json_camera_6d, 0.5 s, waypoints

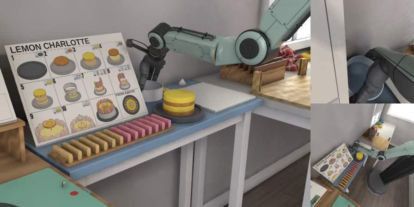R -52 -60 1532, -28 90 33, 9 -32 94, 115, tips 21 -24 140, 27 138 141, 5 138 143, -16 134 142. Base. Camera 486, 2 -95 -32
{"arm": {"position": [-0.052, -0.060, 1.532], "rotation": [-0.956, -0.295, -0.008, 0.090, -0.315, 0.945], "gripper": 0.115, "thumb": [0.021, -0.024, 0.140], "index": [0.027, 0.138, 0.141], "middle": [0.005, 0.138, 0.143], "ring": [-0.016, 0.134, 0.142]}, "base": [0.000, 0.000, 0.000]}

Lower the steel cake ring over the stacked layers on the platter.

{"arm": {"position": [0.002, -0.105, 1.456], "rotation": [-0.964, -0.266, -0.011, 0.077, -0.317, 0.945], "gripper": 0.115, "thumb": [0.020, -0.019, 0.143], "index": [0.027, 0.127, 0.145], "middle": [0.005, 0.132, 0.144], "ring": [-0.016, 0.131, 0.142]}, "base": [0.000, 0.000, 0.000]}
